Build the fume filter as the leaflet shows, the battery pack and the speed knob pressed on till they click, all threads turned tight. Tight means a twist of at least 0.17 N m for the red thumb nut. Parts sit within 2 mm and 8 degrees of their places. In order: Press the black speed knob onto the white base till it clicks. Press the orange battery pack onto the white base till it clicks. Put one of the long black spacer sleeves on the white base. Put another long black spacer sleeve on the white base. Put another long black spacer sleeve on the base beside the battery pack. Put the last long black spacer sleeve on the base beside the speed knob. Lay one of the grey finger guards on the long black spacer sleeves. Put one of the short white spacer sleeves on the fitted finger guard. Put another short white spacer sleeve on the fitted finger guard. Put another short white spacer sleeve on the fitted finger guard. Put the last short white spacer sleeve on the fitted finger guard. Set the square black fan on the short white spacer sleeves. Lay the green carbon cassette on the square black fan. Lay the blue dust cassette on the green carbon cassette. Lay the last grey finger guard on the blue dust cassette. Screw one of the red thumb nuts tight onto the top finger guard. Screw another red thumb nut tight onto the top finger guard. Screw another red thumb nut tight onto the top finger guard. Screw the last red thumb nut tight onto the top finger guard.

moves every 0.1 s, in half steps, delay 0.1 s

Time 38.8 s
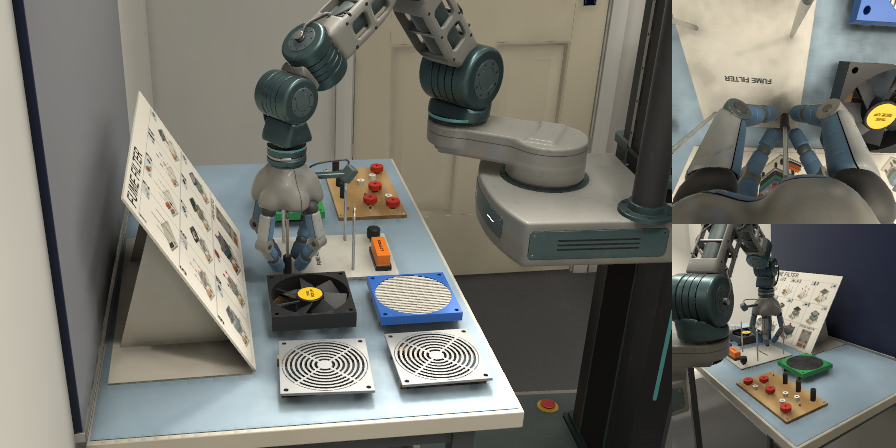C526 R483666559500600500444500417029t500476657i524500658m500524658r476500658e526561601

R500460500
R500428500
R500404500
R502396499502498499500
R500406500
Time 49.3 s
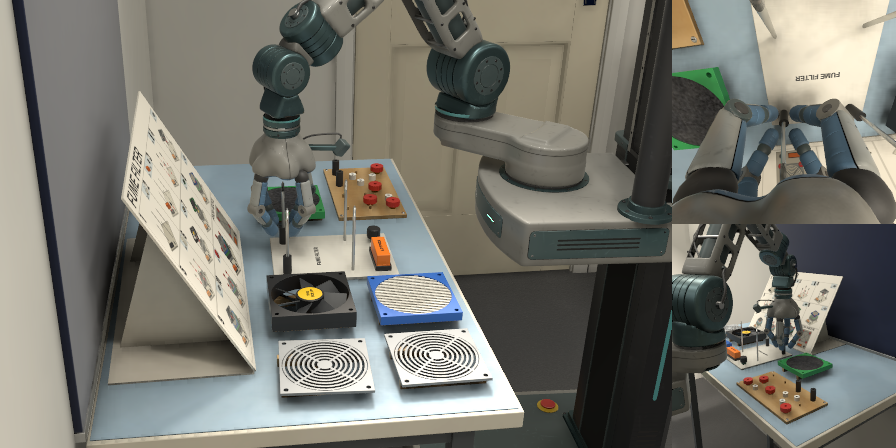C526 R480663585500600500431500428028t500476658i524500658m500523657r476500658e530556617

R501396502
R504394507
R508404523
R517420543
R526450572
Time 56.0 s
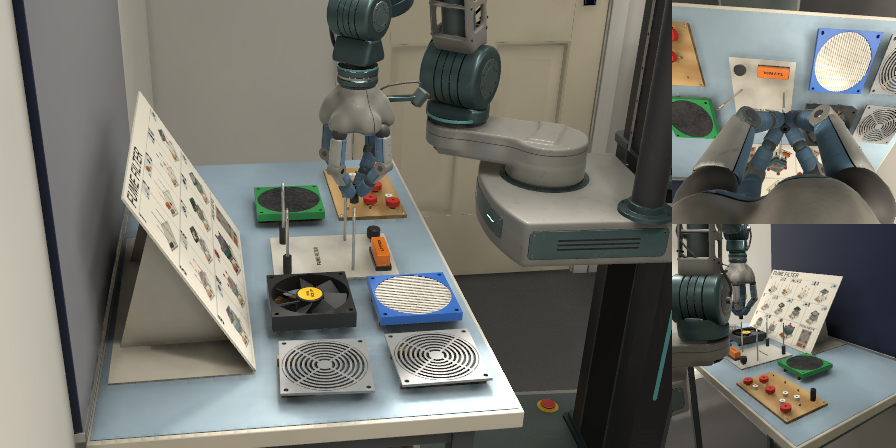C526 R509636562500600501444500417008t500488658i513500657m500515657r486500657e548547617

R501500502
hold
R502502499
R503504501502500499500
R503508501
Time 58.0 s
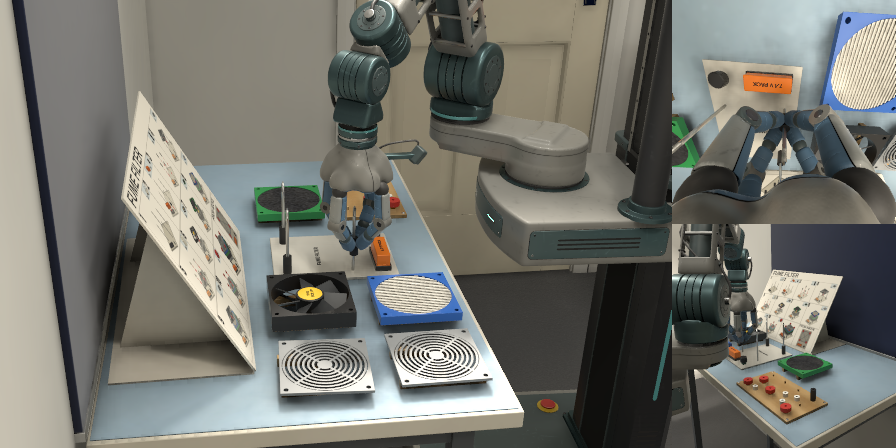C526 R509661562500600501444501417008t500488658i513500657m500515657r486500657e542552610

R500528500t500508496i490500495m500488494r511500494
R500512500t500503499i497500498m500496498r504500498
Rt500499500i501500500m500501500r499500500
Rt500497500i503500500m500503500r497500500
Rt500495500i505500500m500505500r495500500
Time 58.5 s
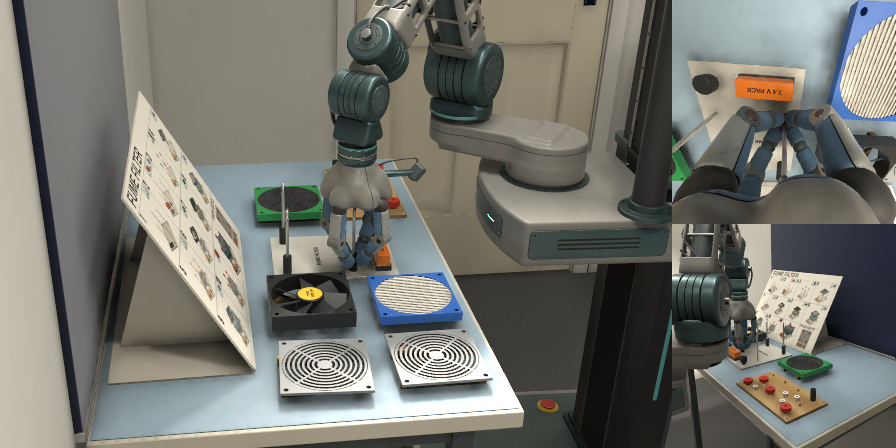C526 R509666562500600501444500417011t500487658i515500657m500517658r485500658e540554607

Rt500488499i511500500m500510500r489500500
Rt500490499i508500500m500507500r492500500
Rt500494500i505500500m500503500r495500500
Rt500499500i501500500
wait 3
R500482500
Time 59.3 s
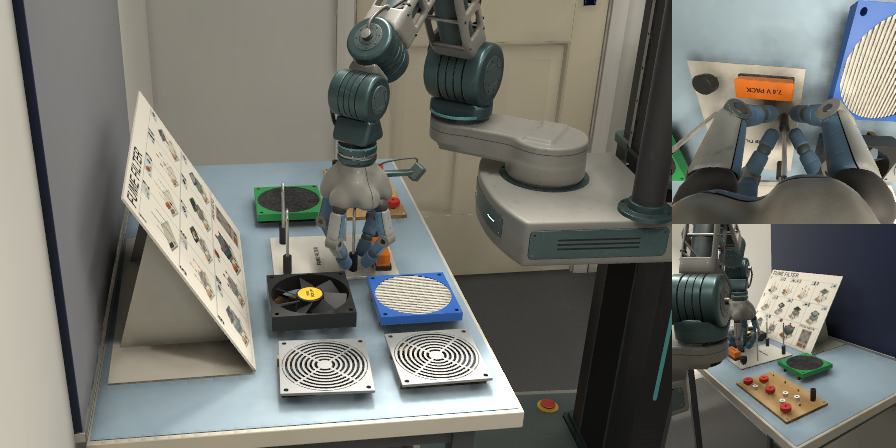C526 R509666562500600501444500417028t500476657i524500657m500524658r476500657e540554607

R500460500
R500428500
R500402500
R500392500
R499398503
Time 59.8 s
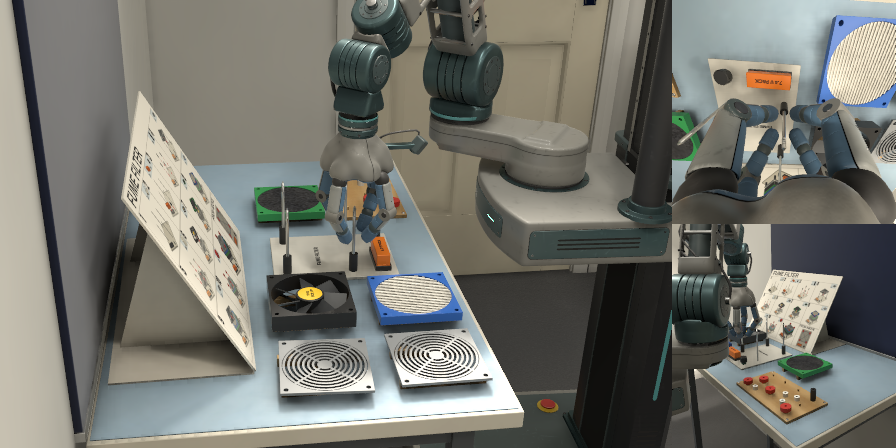C526 R509652562499600500444500417028t500476657i524500657m500523658r476500657e545550613

R497426515502502499500
R497456536502504499500
R496480566500506500500
R493494595500510500500
R493498618499512498500
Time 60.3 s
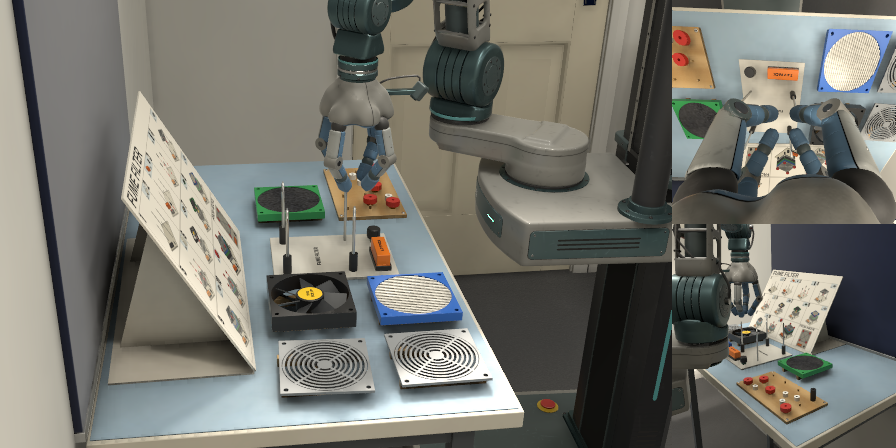C526 R509635567499600500442500418028t500476657i524500657m500523658r476500657e551546624

R490500629502512499500
R489500632502514499500
R490500631502514499500
R490500631500514500500
R490500631500514500500
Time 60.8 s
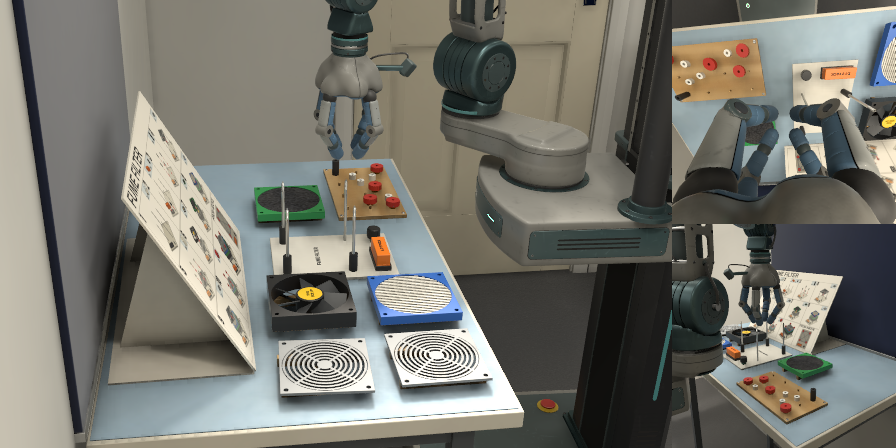C526 R506635603500600500433500426028t500476657i524500657m500523658r476500657e563545641

R490502631502514499500
R490508631503512501500
R490530627503512501500e504502523
R489556620503512501500e483506523
R490578609502512499500
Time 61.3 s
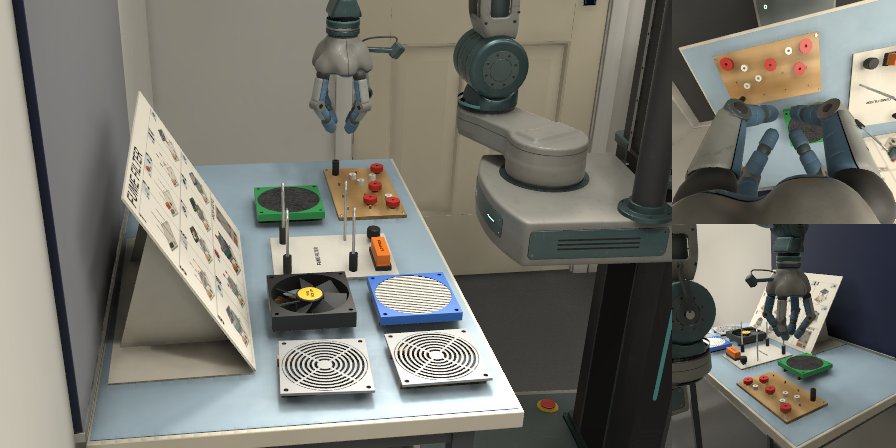C526 R504637638500600500424500435028t500476657i524500657m500523658r476500657e570545649

R491588594500510500500
R495576569501508502500
R497554545
R497526520
R497508504503502501500
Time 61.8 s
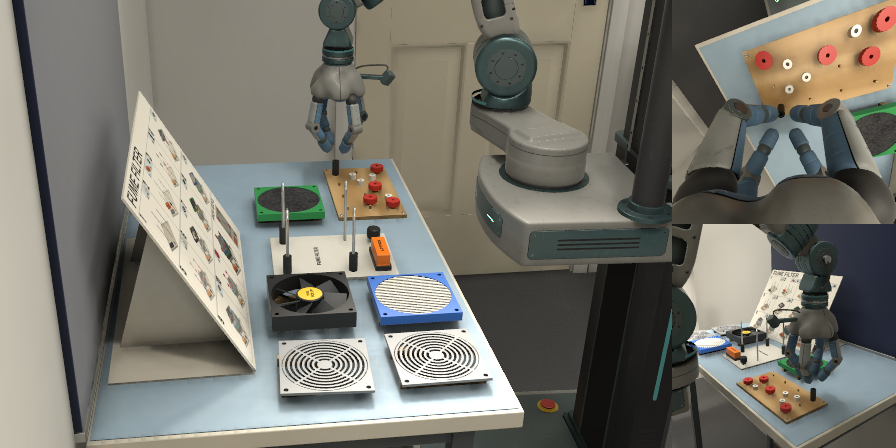C526 R502656660500600499419500441028t500476657i524500657m500523658r476500657e560548654

hold
hold
hold
hold
R499510498
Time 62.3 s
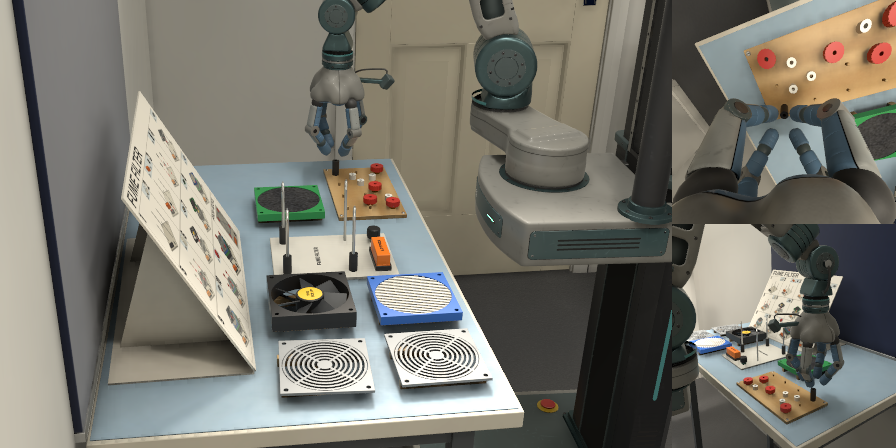C526 R502658661500600501419500442028t500476657i524500657m500523658r476500657e559549654

R499522498
R500532500
R500536500498498501500
R500528500
R501516502500500500500
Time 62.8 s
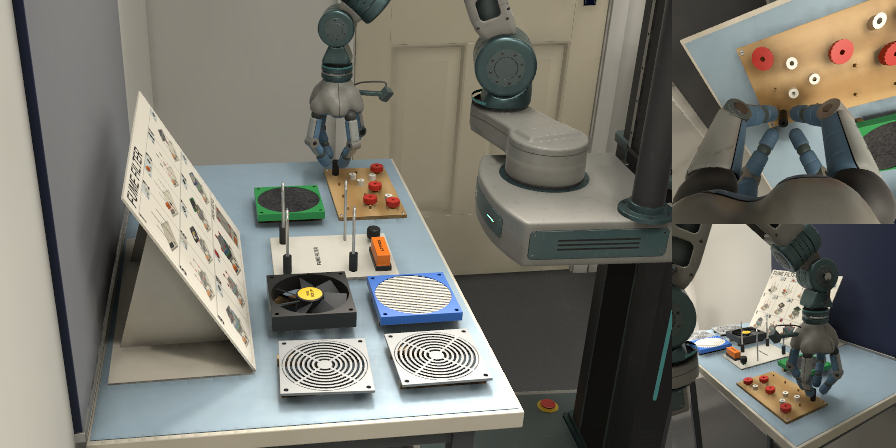C526 R502665661500600500419500441028t500476657i524500657m500523658r476500657e555550655

R500506500
hold
R500500500
Rt500505500i496500500m500495500r505500500
hold
Rt500505500i496500500m500495500r505500500
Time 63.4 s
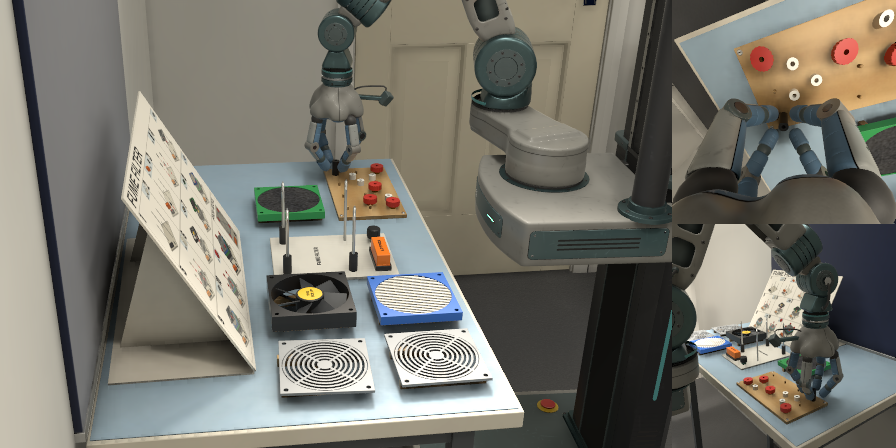C526 R502666661500600500419500441027t500477657i523500657m500523658r477500657e553551655

Rt500505500i496500500m500495500r505500500
Rt500505500i496500500m500495500r505500500
Rt500505500i496500500m500495500r505500500
Rt500505500i495500500m500495500r505500500
Rt500501500i495500500m500499500r505500500
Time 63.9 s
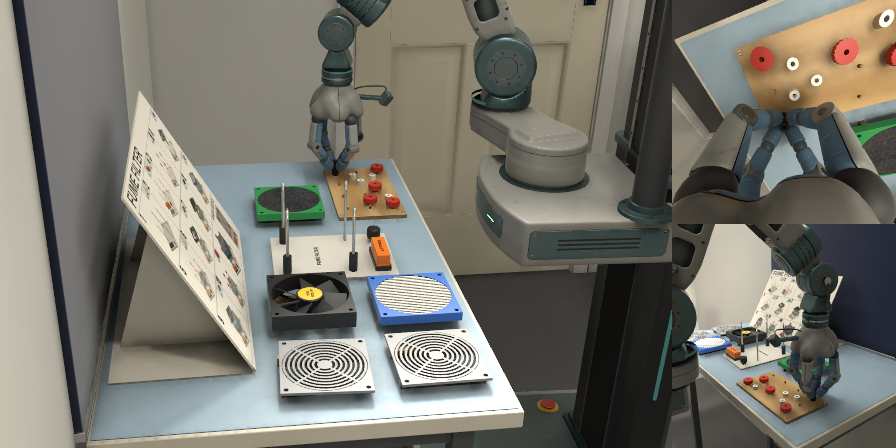C526 R502666661500600500419500441012t500485658i517500657m500516658r484500658e553551655

Ri495500500r501500499
R500502500t500504498i498500499m500495498r504500498
Rt500508497i493500496m500489495r510500495
Rt500511495i488500493m500484492r515500492
Rt500508496i490500494m500487493r512500494
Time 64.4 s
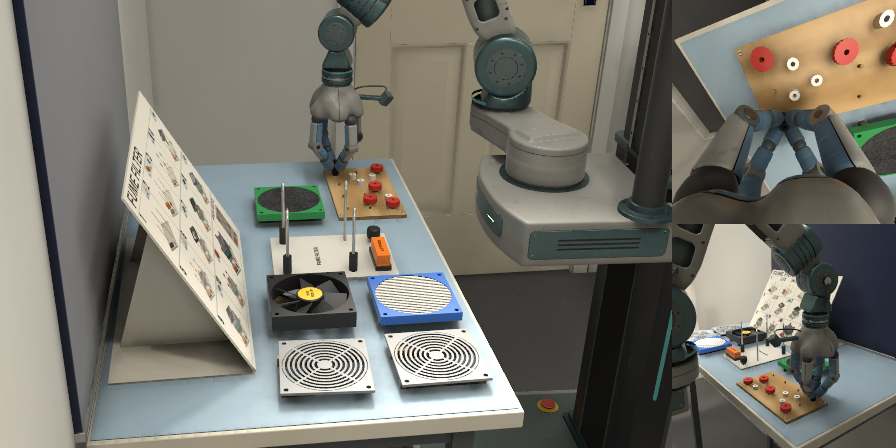C526 R502666661500600500419500441009t500487658i514500658m500514658r486500658e553551655

hold
Rm500488494
hold
hold
R500484500
R499466498
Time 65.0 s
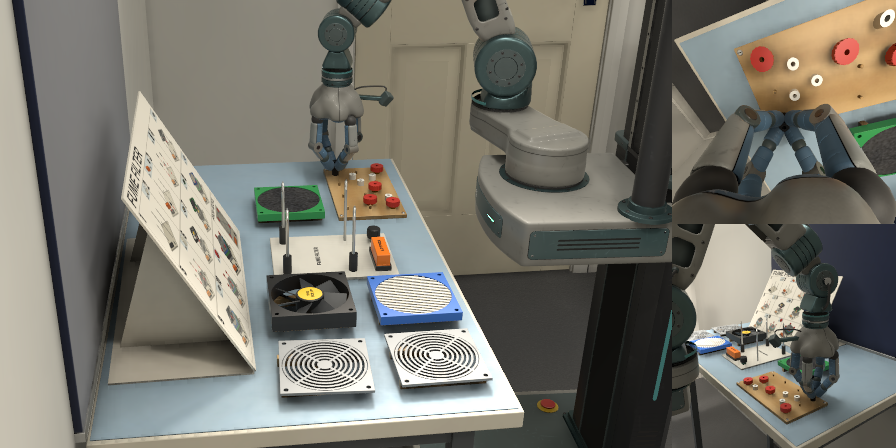C526 R502666661500600500419500441008t500487658i514500657m500514658r487500657e553551655

R501438490t500509496i490500495m500487493r512500494
R501414477500502500500
R502402453500504500500i489500494m500486492r513500493
R505404431500504500500t500510495i487500493m500484492r514500492
R507418409499506498500t500511494m500483491r515500491
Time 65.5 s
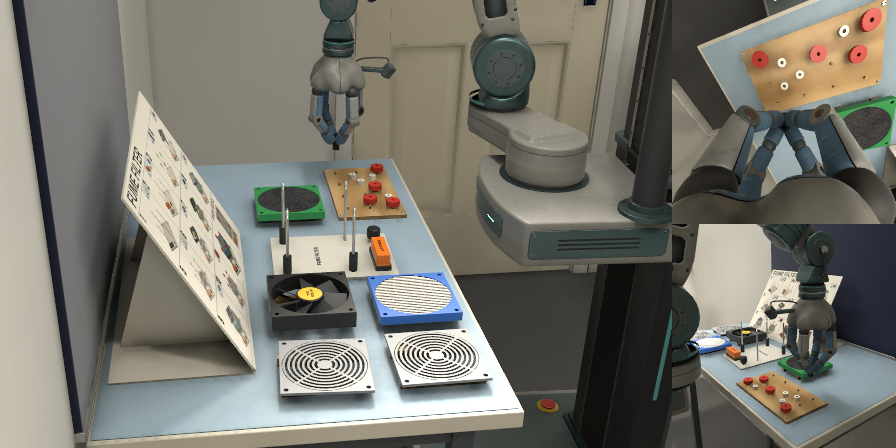C526 R502648656499600500418499442008t500487658i514500657m500514658r487500657e565547652

R505436394499508498500i486500493
R504462383499508498500r515500492
R508482379499508498500
R510494378499508498500
R508498379499508498500
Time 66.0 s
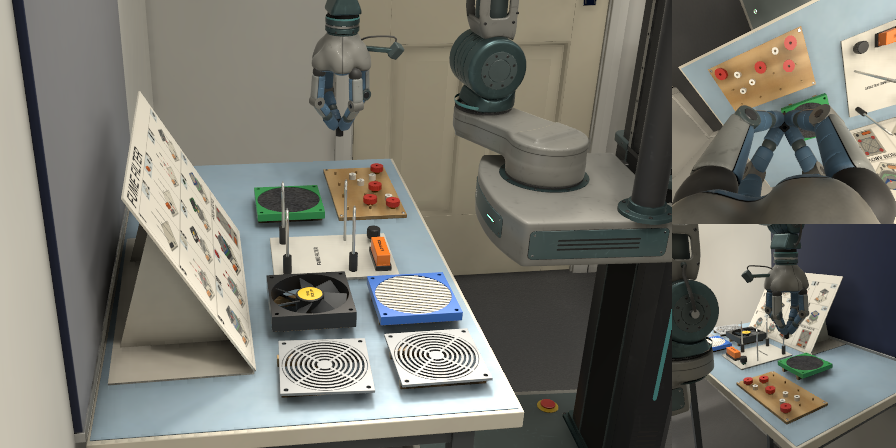C526 R504634628499600500415500448007t500487657i514500657m500514658r487500657e570545647

R506502380499508498500
R506502382498508501500
R505500394498506501500
R506500412497504499500
R504500441499504498500
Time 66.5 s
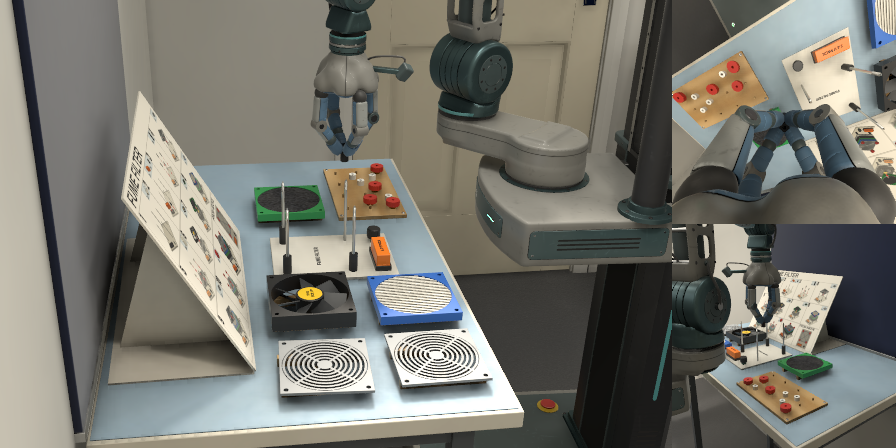C526 R506634597499600501411500454007t500487657i514500657m500514658r487500657e560545638

R502500467
R501508486
R501516497498500501500
R500512500
hold
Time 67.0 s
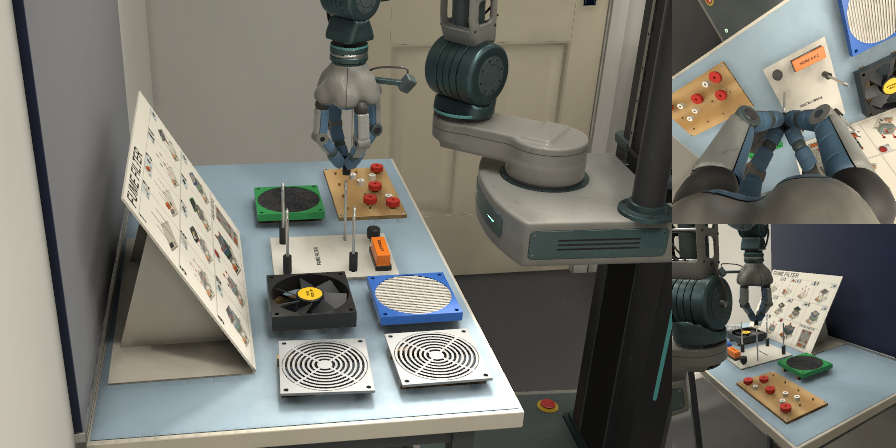C526 R506636588500600500410500456007t500487657i514500657m500514658r487500657e556545633

hold
R498502501
R498504501
R500508500
R500512500
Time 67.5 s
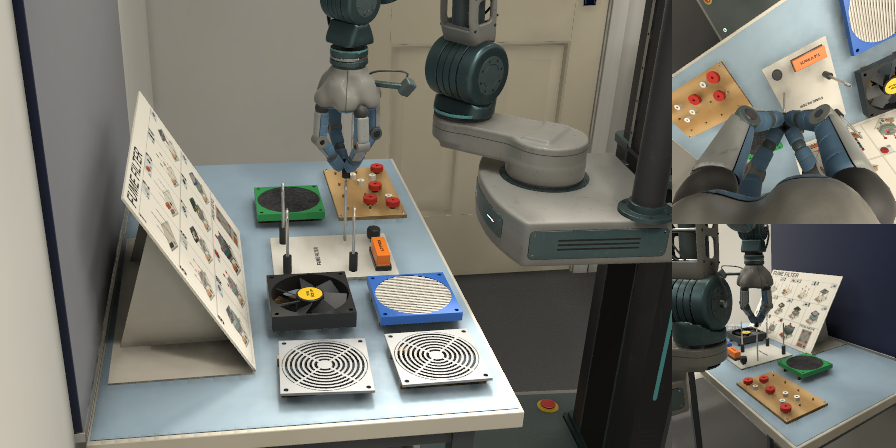C526 R506637588500600500410500456007t500487657i514500657m500514658r487500657e556545633

R500512500
R501510502
R501506502
R500502500
hold
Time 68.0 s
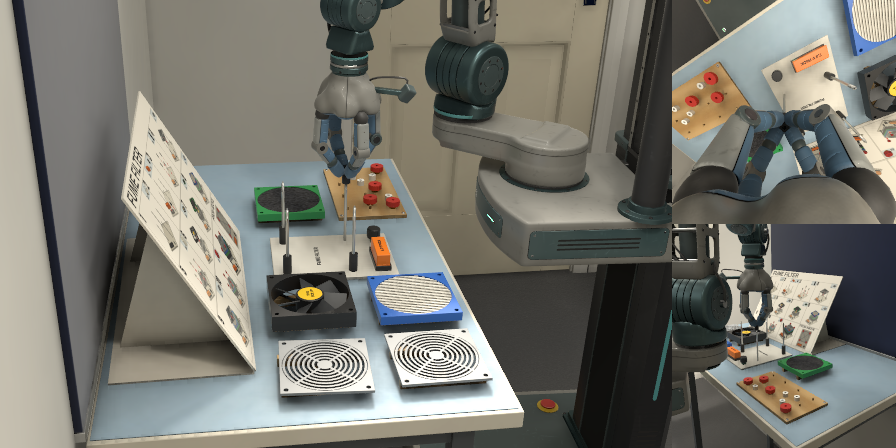C526 R506639588500600500410500456007t500487657i514500657m500514658r487500657e556546633

hold
R500508500
R500522500
R500540500
R500556500
R501568502e472512483
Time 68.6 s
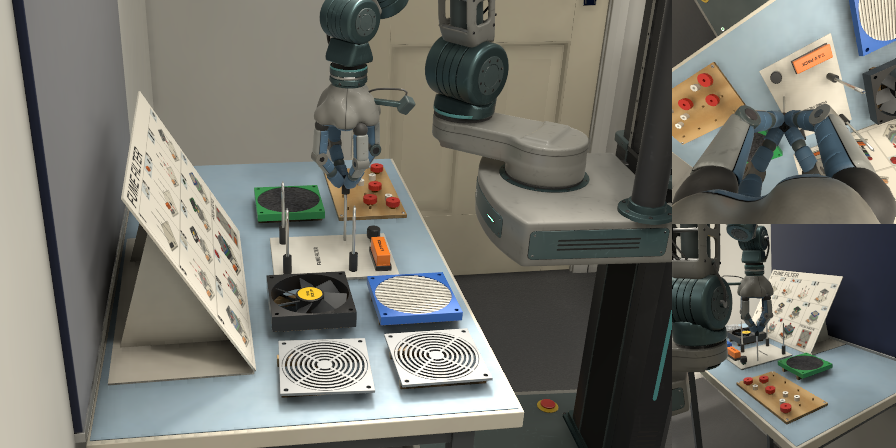C526 R506645588500600500410500456007t500487657i514500657m500514658r487500657e554546631

R501572502
R501570502
R500564500
R500548500
R501528502t500508496i489500494m499487493r511500494
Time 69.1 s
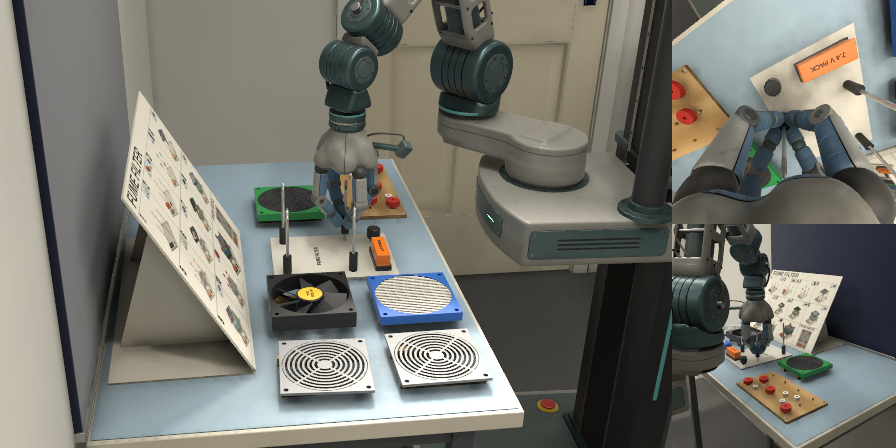C526 R506663588500600500410500456007t500487657i514500657m500514658r487500657e546549625

R500512500t500503499i496500498m500496498r504500498
Rt500499500i501500500m500501500r499500500
Rt500497500i503500500m500503500r497500500
Rt500495500i505500500m500505500r495500500
Rt500489499i511500499m500510499r490500499
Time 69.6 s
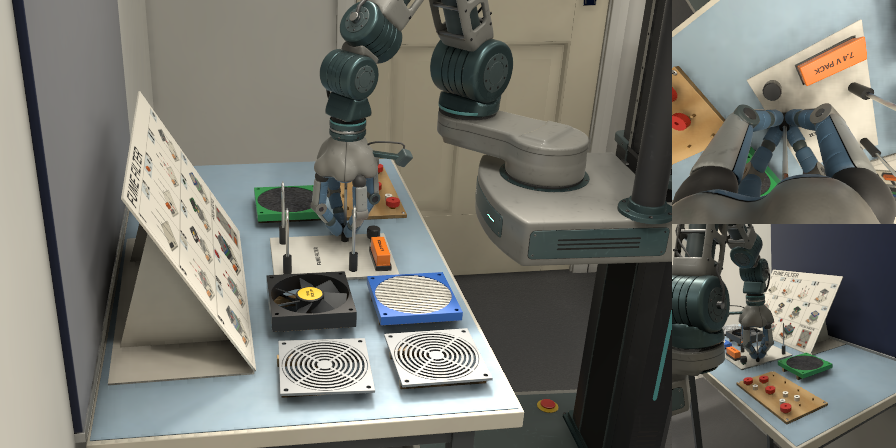C526 R506666588500600500410500456012t500485658i516500657m500516658r485500658e544550623

Rt500491499i508500500m500508499r492500500
Rt500495500i505500501m500505500
Ri501500501m500501500
hold
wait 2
R500484500
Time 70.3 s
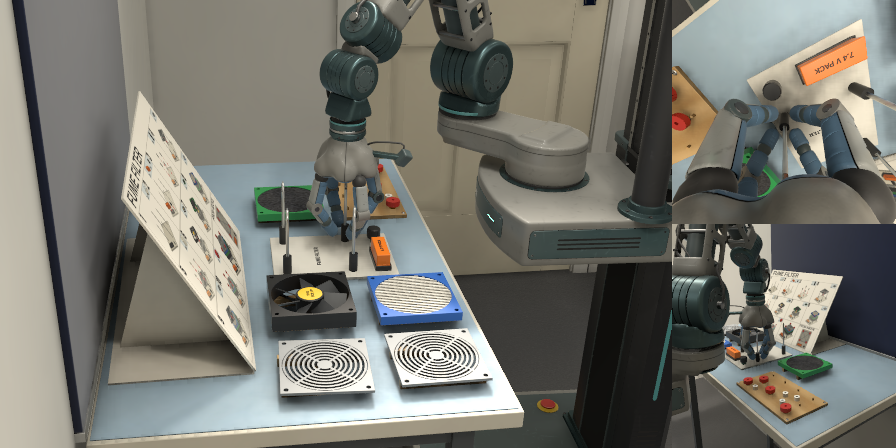C526 R506666588500600500410500456028t500476658i524500658m500524658r476500657e544550623

R500464500
R500434500
R500410500t500494500i505500500m500505500r494500500
R499398498t500482500i517500500m500517500r483500500
R499400494t500471500i529500500m500529500r471500500
